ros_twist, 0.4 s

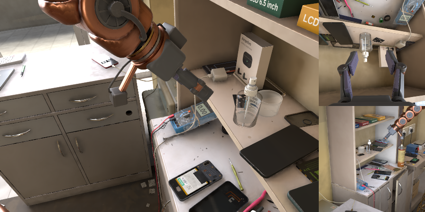R 523 -198 1034, 57 -30 -76, 46 89 0, 60. Camera 198 -353 1266, 64 47 -61, 54 -84 -8

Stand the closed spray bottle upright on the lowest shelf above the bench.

finished: true
